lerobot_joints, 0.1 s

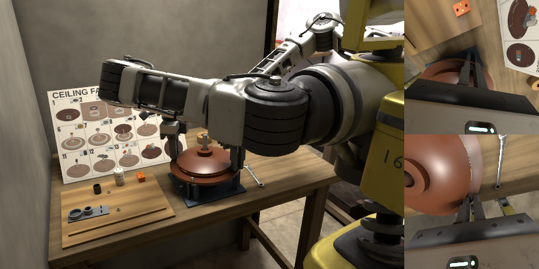R joints 105 -2 -121 95 -76 58 95, 362 52 90, 0 0 -100, -10 -99 0, 10. L joints 93 32 -111 78 -83 71 96, 520 183 89, 0 0 -100, 78 -63 0, 10. Torso joints 429. Base. Camera -253 493 542, 80 -42 -42, -47 -88 -1
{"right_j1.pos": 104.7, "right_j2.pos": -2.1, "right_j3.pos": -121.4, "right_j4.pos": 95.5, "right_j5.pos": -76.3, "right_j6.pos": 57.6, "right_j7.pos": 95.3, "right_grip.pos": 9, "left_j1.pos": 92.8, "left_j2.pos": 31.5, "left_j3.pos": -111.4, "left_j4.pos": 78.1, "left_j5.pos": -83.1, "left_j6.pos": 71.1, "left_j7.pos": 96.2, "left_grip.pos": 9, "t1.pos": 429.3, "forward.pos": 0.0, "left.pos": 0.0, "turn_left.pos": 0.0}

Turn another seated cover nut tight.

{"right_j1.pos": 104.6, "right_j2.pos": -1.9, "right_j3.pos": -121.2, "right_j4.pos": 95.6, "right_j5.pos": -76.5, "right_j6.pos": 57.8, "right_j7.pos": 93.4, "right_grip.pos": 6, "left_j1.pos": 92.8, "left_j2.pos": 31.5, "left_j3.pos": -111.5, "left_j4.pos": 78.1, "left_j5.pos": -83.0, "left_j6.pos": 71.0, "left_j7.pos": 97.4, "left_grip.pos": 6, "t1.pos": 429.3, "forward.pos": 0.1, "left.pos": 0.0, "turn_left.pos": 0.0}
